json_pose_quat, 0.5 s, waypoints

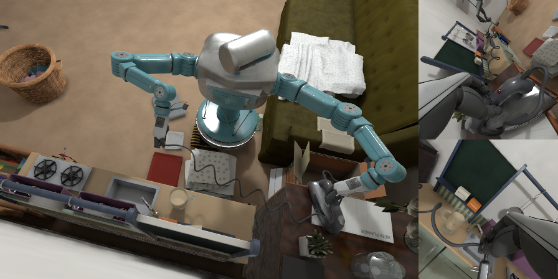R 606 -238 848, 20 -1 -98, 98 0 20, 2, tips 17 36 126, 22 52 126, 4 53 124. L 678 484 875, 26 9 -96, -33 94 0, 23, tips 21 -32 126, 23 -69 125, 4 -71 125. Camera 1023 14 1798, -46 -6 -89, -23 97 5
{"right": {"position": [0.606, -0.238, 0.848], "rotation": [0.074, 0.704, 0.703, 0.069], "gripper": 0.002, "thumb": [0.017, 0.036, 0.126], "index": [0.022, 0.052, 0.126], "middle": [0.004, 0.053, 0.124]}, "left": {"position": [0.678, 0.484, 0.875], "rotation": [0.135, -0.168, 0.976, 0.024], "gripper": 0.023, "thumb": [0.021, -0.032, 0.126], "index": [0.023, -0.069, 0.125], "middle": [0.004, -0.071, 0.125]}}

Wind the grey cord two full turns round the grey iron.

{"right": {"position": [0.565, -0.430, 0.772], "rotation": [0.092, 0.847, 0.521, 0.054], "gripper": 0.000, "thumb": [0.019, 0.070, 0.111], "index": [0.019, 0.030, 0.117], "middle": [0.005, 0.048, 0.121]}, "left": {"position": [0.678, 0.485, 0.875], "rotation": [0.115, -0.411, 0.903, 0.053], "gripper": 0.010, "thumb": [0.024, -0.053, 0.120], "index": [0.022, -0.058, 0.122], "middle": [0.004, -0.062, 0.122]}}
